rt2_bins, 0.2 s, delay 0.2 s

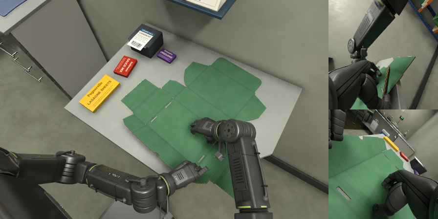R 522 -65 14, 1 1 -100, 0 100 1, 48, tips 12 11 104, 16 72 105, 3 70 105, -10 71 102, -23 73 92. L 390 -129 42, 40 -18 -90, -82 36 -44, 29, tips 11 -10 91, 13 -68 91, 5 -37 63, -8 -34 56, -18 -33 50. Base. Camera 267 -164 751, 32 34 -89, 61 -79 -8

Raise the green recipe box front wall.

0 128 128 128 128 128 128 104 128 128 128 128 128 128 128 128 128 128 128 128 128 128 128 131 151 126 132 139 122 168 128 128 128 128 128 128 128 128 128 128 128 128 128 128 128 128 128 128
